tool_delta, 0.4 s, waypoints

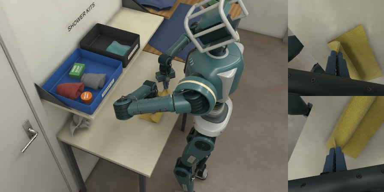R 125 1377 1267, 8 99 -9, -94 4 -35, 3. L 43 1382 1078, 11 99 -2, -40 6 92, 4. Base. Camera 2255, -1 76 65, 100 1 0

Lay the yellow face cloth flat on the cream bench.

R481519513506507500501 L518520513507494500501 B500500500
